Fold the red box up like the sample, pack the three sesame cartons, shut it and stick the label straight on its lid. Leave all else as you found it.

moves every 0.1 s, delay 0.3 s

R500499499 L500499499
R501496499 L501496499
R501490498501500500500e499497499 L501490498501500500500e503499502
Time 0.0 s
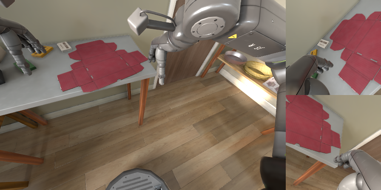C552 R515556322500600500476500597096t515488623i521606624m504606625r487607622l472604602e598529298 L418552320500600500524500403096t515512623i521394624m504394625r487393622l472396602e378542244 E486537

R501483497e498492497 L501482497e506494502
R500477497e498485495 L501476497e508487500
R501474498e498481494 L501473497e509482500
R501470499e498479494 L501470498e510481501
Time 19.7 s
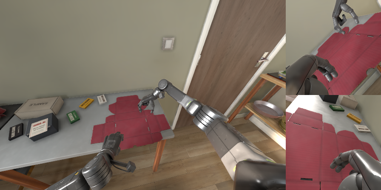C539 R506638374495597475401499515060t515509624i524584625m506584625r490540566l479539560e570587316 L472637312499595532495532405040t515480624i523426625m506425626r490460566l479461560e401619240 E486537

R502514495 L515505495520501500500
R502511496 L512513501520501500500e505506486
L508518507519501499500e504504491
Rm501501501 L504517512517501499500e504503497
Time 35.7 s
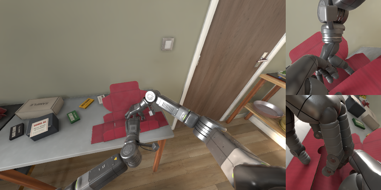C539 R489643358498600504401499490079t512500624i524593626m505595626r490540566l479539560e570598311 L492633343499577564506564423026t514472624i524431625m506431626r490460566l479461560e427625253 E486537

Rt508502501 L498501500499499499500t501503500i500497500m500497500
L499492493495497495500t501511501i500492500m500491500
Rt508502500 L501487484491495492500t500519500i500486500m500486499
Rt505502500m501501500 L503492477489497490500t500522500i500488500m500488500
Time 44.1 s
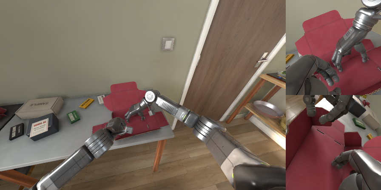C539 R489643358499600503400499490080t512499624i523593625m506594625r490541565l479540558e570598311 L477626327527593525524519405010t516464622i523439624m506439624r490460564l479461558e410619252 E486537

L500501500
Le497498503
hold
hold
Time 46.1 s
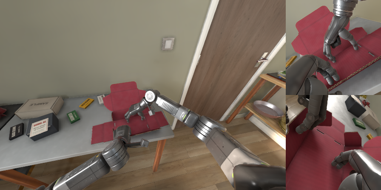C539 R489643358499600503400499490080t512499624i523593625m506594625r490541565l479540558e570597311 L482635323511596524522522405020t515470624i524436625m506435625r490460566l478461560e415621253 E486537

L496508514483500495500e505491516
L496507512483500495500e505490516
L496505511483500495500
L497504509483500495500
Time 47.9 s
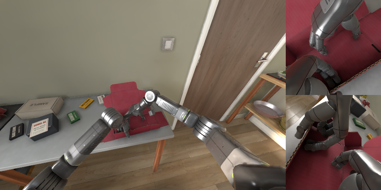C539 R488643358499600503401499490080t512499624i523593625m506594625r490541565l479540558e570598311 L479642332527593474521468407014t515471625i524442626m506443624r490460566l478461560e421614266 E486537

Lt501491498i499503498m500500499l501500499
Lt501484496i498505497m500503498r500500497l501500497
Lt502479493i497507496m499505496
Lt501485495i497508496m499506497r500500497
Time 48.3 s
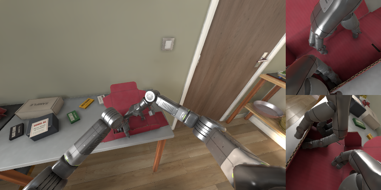C539 R488643358499600503401499490080t512499624i523593625m506594625r490541565l479540558e570598311 L479642332527593474521468408008t515471624i524448626m506449625r490460566l478461560e421614266 E486537

Lt501486495i498510496m499508496r500500497l501500498
Ll501500498
Lr500500497l500500498
Lr500500497l500500498
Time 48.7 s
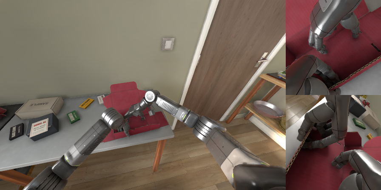C539 R488643358499600503400499490080t512499624i523593625m506594625r490541565l479540558e570598311 L480643332527593474521468408000t515464623i523449625m506449623r490460563l479461557e421615266 E486537

R504509498
R503495499 Li497508496m500507497r500499497l500499498
R503487500497502500500 L499503500
R505483502496509503500t501499500r500499501l500499501 L499506499
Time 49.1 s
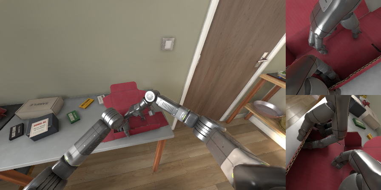C539 R488643358499600503401499490080t512499624i523593625m506594625r490541565l479540558e570597311 L479643332527593474521468408000t515464623i524450625m506449623r490460560l479461554e421615266 E486537

R511488501494515505500i500501500 L500509498t501484495i498506498m499505498r499499499l500499499
R517493501493517506500 L500513498
R521495502493517506500 L500514498
R524496504493517505500 L499514497t502482494r500498499l500499499
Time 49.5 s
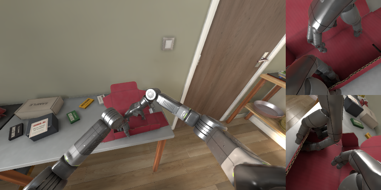C539 R490639357498600499400498495079t515500625i524594625m506595625r490541565l479540559e571596311 L480643332527593474521468408000t516465623i523451624m506451623r490459557l479460552e421615265 E486537

R526497504492517505500
R528498504492518506500
R527498504493517506500
R525499504493517505500
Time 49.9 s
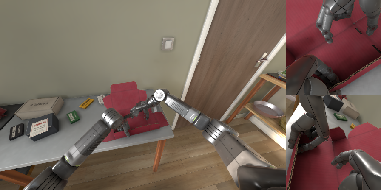C539 R497637358489599491402491520080t515499625i524594625m506595625r490540566l479539559e581598307 L479643333527593475521469407000t515467624i523453623m505454621r490458556l478459551e421615265 E486537

R523498503492517505500
R520498503491516506500
R518498503491515507500
R517498503491515507500e517498488
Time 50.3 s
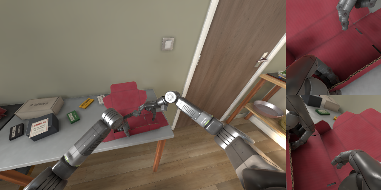C539 R508636360478596485411487544080t515499625i524594625m506595625r490540566l479539559e591599301 L479643333527593475521469407000t515467624i523453623m505454621r490457556l478458551e421615265 E486537

R517499503490515507500
R516499503490515508500
R515499503490515508500
R515499502490515507500
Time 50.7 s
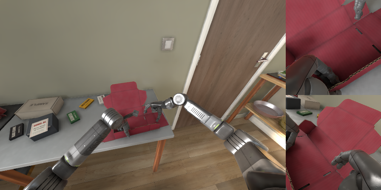C539 R516635361465591479425486565080t515499625i524594625m506595625r490540566l479539559e598599295 L479643333527593475521469407000t515467624i523454623m505454621r490457556l478458551e421615265 E486537

R515499502490515507500
R514499502490515508500
R510500501492511506500
hold
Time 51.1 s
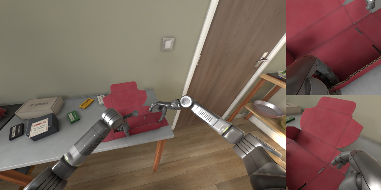C539 R522634361451583475442490581080t515499625i524595625m506595625r490540566l479539559e604599290 L479643333527593475521469407000t515467624i523454623m505454621r490457556l478458551e421615265 E486537

hold
R498500501500500500500
hold
R500500498500501500500t500502500i500497500m500497500
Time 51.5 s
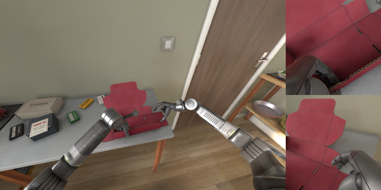C539 R526634362440576476456495590080t515499625i524595625m506595625r490540566l479539559e607599287 L479643333527593475521469407000t515467624i523453623m505454621r490457556l478458551e420615265 E486537

R504501487498506503500t500508500i500492500m500495500
R506503475496512505500t500510500i500495500m500495500
R504504469495513506500t500504500i500495500m500495500
R496504472496511505500t500503500i500496500m500495500
R486504483498506503500t500499500i500499500m501500500
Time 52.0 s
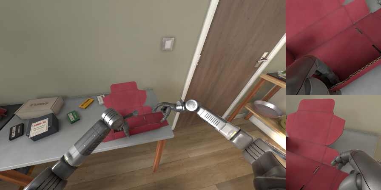C539 R527634360438575477459495591075t515502625i524591625m506592625r490540566l479539559e610598284 L479643333527593475521469407000t515467624i522454623m505454621r490457556l478458551e421615265 E486537

R479505495t500506500i500498500m500498500
R482505512t500501500m500498500
R488506524t500504500i500497500
R486508528t501511499i500493500m500493500r500501498l500501498
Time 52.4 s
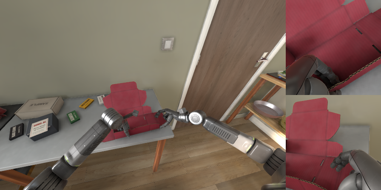C539 R526635349430570483474497597064t515507625i524586625m506587625r490540566l479539559e617596276 L479643333527593475521469407000t515467624i523453623m505454621r490457556l478458551e420615266 E486537

R479510524t501517498i499491499m500491499r500500497l501500497
R472509517t499499500i500501500m500501500r500500501l500500501e476512518
R468507510t499493500m500504500l500500502
R466504500t499488501l500500502
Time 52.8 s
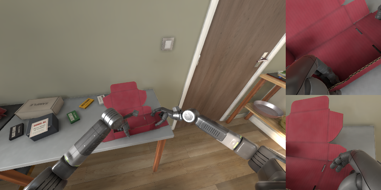C539 R520638356430569483474497596058t516510625i524583625m506584625r490540565l479539559e609602281 L479643333527593475521469407000t515467624i523453623m505454621r490457556l478458551e421615266 E486537

R467503491t500492500
R471501483t501494500
R478501479
R485500478t502498500
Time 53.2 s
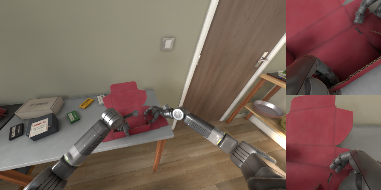C539 R508641360430569483474497596058t514510624i523583625m506584625r490540566l479539559e600606287 L479643333527593475521469407000t515467624i522454623m505454621r490457556l478458551e421615265 E486537

R491500481t502500500
R494499489
R499500497t502499500
R516496508
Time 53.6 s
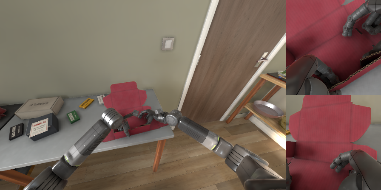C539 R499641352430570483474497597063t514506624i524584625m506584625r490540566l479539559e597611285 L479643333527593475521469407000t515467624i522454623m505454621r490457556l478458551e421615265 E486537

R534492517
R545489523
R545489523t500500499
R544487524t499502500
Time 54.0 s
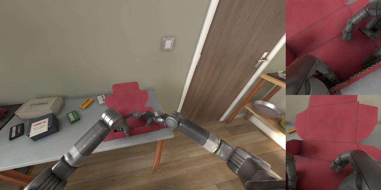C539 R500640350430570483474497596060t516509625i524584625m506584625r490540566l479539560e599610284 L480643332527593475520469407000t514468624i522455623m505455621r490457556l478458551e421615265 E486537

R541488522
R526492514
R509497505
R499500501
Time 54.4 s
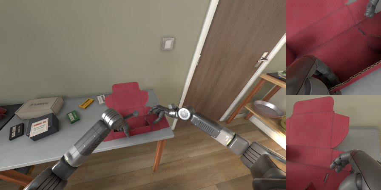C539 R518636360430569483474497597061t516508624i524584625m506584625r490540566l479539559e608601284 L479643333527593475521469407000t514468624i522455623m505454621r490457556l478458551e421615266 E486537

hold
hold
hold
hold
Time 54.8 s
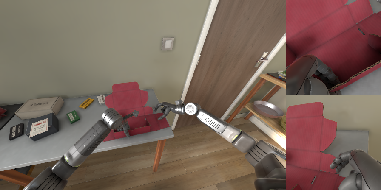C539 R525634363430570483474497597060t515509625i524584625m506584625r490540566l479539560e610599284 L479643333527593475520469407000t514468624i522455623m505455621r490457556l478458551e421615265 E486537

R499501502
hold
R499501501
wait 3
R496501522499501500500
R493501542499502500500
R487503550500503500500
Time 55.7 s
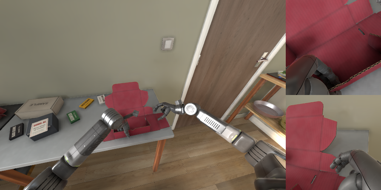C539 R525634363430570483474497597060t515509625i524584625m506584625r490540566l479539560e610599284 L479643333527593475521469407000t514468624i522455623m505454621r490457556l478458551e421615265 E486537

R484509543500504500500
R477516528
R473520510
R485515490
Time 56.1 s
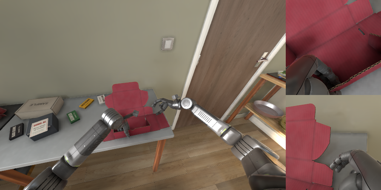C539 R522634376429569484476498597060t515509625i524584625m506584625r490540566l479539559e600602292 L479643332527593475520469407000t514468624i522455623m505455621r490457556l478458551e421615265 E486537

R502505476
R513498469e532495479
R511495467
R505493468
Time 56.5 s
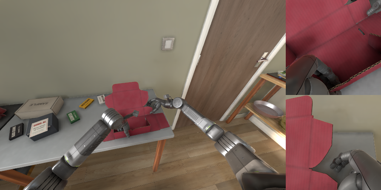C539 R514641381429569486478498598060t515509625i524584625m506584625r490540566l479539559e591605296 L480643332527593475520469407000t514468624i522455623m505455621r490457556l478458551e421615265 E486537

R497490469
R487489472
R477490476
R469494484
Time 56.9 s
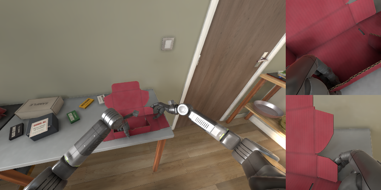C539 R519639368429569487479497598060t515509625i524585625m506584625r490540566l479539559e603603287 L479643332527593475521469407000t514468624i522455623m505455621r490457556l478458551e421615265 E486537

R466499491i501499500
R466505497
R469510501
R474513505
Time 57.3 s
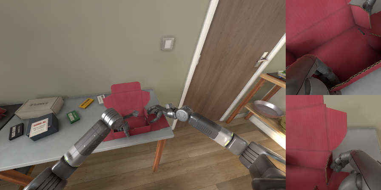C539 R511635358429569487479498598060t515509625i523585625m506584625r490540566l479539559e605603285 L479643333527593475521469407000t514468624i522455623m505455621r490457556l478458551e420615265 E486537

R480512507
R489508506i500501500
Rm500501501
R499502501500500499500
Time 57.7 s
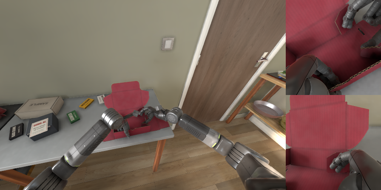C539 R499638357429569486479498598059t515509625i524583625m506584625r490540566l479539559e597609287 L479643333527593475521469407000t514468624i522455623m505455621r490457556l478458551e421615265 E486537

hold
Rm500503501
hold
R498498495t500504500i500495500m500496500
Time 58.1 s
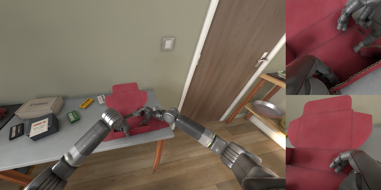C539 R497640359429569487479497598059t515509625i524584625m506582625r490540566l479539559e594610288 L479643333527593475521469407000t514468624i522455623m505455621r490457556l478458551e421615266 E486537

R498490484m500495500
R499478479500500499500t500505500i500495500
R501467482500500497500t500504500i500495500m500496500
R504466489501500498500t500504500
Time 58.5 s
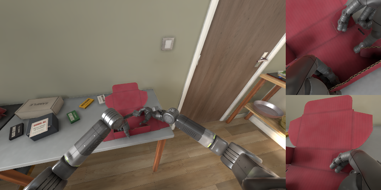C539 R496639357429569487479497598055t515511625i524582625m506581625r490540566l479539559e594611288 L479643333527593475521469407000t514468624i522455623m505455621r490457556l478458551e421615265 E486537

R508472494501502501500t501506499m500496499r500500499
R514485498501504507500t501514498i499493499m500493498r500500497l500500498
R520493502501506513500t500501500i500499500m500501500r499500500l500500501
R526499504501507517500t500497500i500501500m500502501r500500501l500500501
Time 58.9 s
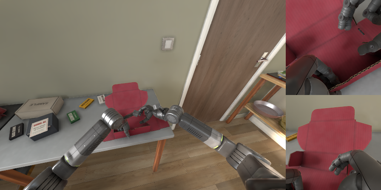C539 R498627350431571488479496598045t515517625i524576625m506576625r490540566l479539559e598609286 L480643333527593475521469407000t514468624i522455623m505455621r490457556l478458551e421615266 E486537

R529501505502507518500t499493501l500500501
R532502505501506515500e526484480
R532502505500504509500e527473490
R533504503500500501500e529461500
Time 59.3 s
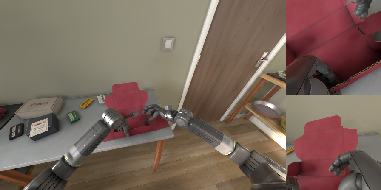C539 R507624351418557496489492599040t515520624i524575625m506575625r490540566l479539560e606608279 L479643333527593475521469407000t514468624i522455623m505455621r490457556l478458551e421615266 E486537

R534507498499496491500
R537510496498493485500
R539513493497492483500
R540516495497492483500
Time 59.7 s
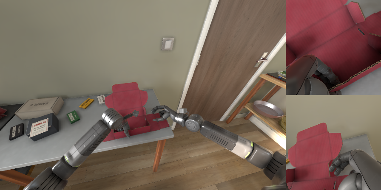C539 R520625352413550499493490599043t515518624i524576625m506575625r490540566l479539560e617598274 L479643333527593475521469407000t514468624i522455623m505455621r490457556l478458551e421615266 E486537

R540516498497491483500
R538515504498493487500 L498506499496500500500
R534514507 L497495503493500499500e497487512
R525510506 L496483507491499498500e492474522
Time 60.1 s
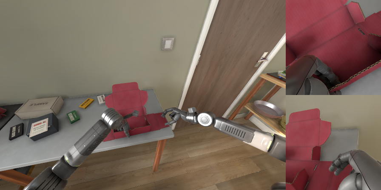C539 R537631349428568488481497598043t515518624i524576625m506575625r490540566l479539560e625582274 L479643333527593475521469407000t514468624i522455623m505454621r490457556l478458551e420615266 E486537

R511504503 L496473510491499498500i498505498e490466527
L497469509491500498500t502486495m500503498e491463528
L497469508491500498500t501490497i499505498m500503498e492462526
L497475506493500498500e495471518
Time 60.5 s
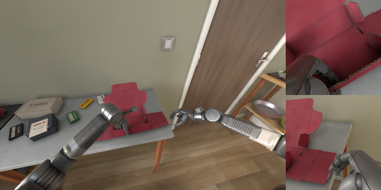C539 R550636351435574484476500597043t515518624i524576625m506575625r490540566l479539560e627579271 L479639333528590467521461410000t515465624i523452624m505452623r490457556l478458551e419610269 E486537

L498487503e499485509
hold
L500499499t501488497i498506498m500505498
hold
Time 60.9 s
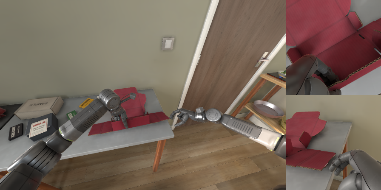C539 R551636351435574484476500597043t515518624i524576625m506575625r490540566l479539560e627579271 L478628336531585458520451415000t515466624i523452624m505451623r490457556l478458551e415596279 E486537

hold
hold
R499498498
R500497497 L499499497
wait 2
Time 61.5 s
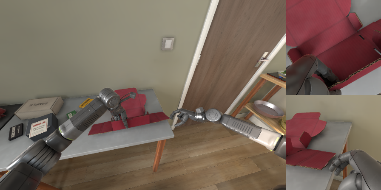C539 R550637351435574484476500597043t515518624i524576625m506575625r490540566l479539560e627579271 L478628336531585457519451415000t515466624i522452625m506452623r490457556l478458551e415595279 E486537

hold
R496504493
R493508488
R489506488
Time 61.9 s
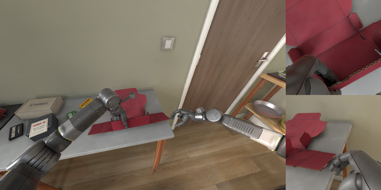C539 R551636350435574484476500597043t515518624i524576625m506575625r490540566l479539560e627579271 L478628336531585458519451415000t514466624i522452625m506452623r490457556l478458551e415595279 E486537

R485500492 L500501499
R486497495501498501500 L500508496502500500500
R489495495502497503500 L501517494505500501500
R492494495502497503500 L501522492506500502500t502488496m499505497
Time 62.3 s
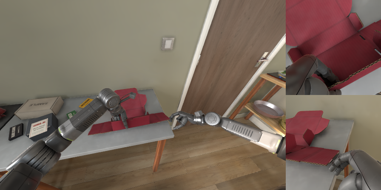C539 R548638347435574484476500597043t515518624i524576625m506575625r490540566l479539560e627579270 L478628336531585458519451415000t514466624i522452625m506452623r490457556l478458551e415595279 E486537

R492493495502497504500 L501522491507500502500
R492494495502497504500 L501521492507500501500
R491493496503496504500 L502522492507500501500
R489488497507493503500 L501522492506500501500
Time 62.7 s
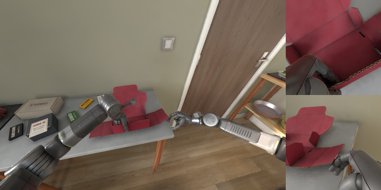C539 R544637345433572484473497596043t515518624i523576625m506575625r490540566l479539560e627580270 L478635334529588463520457412000t514466624i522453625m505452623r490457556l478458551e414599276 E486537

R487482498511489503500 L501521492505500501500
R484479498513487503500 L500515494503500501500t502485496i499506497m500506497
R481480498514486503500 Lt502480494m501502500
R477481499514486503500 Lt502478493m501503500
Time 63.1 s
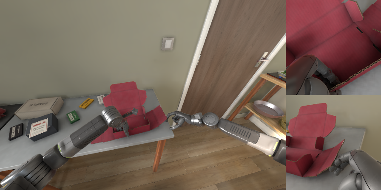C539 R540633344430570483466489593043t515518624i523576625m506575625r490540566l479539560e626583269 L479643332528592473521467408000t515467624i522453624m505453622r490457556l478458551e412604271 E486537

R472483498513486504500
R464487496512487506500
R459493495510489509500i501501501e477531509 Lt502478492
R461500495508491512500
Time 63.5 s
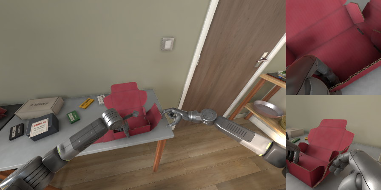C539 R532625343430570483450470581042t515518624i523575625m506575625r490540566l479539560e623590270 L479643332527593476521470407000t515468625i523455623m506455621r490457556l478458551e411605270 E486537

R464507495506493513500
R471513494507493512500
R477516494508492510500i500502500
R486512496506494506500
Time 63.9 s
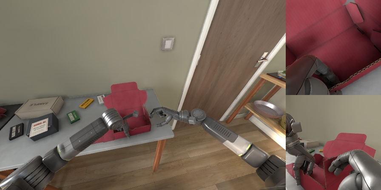C539 R517623341424562481444452567042t515518624i524575626m506575625r490540566l479539560e614602273 L479643332526593476521470407000t516468624i523455623m506455621r490457556l478458551e412605270 E486537

R493506498m500502501
hold
hold
L500510496t501489497i499502499m500501500
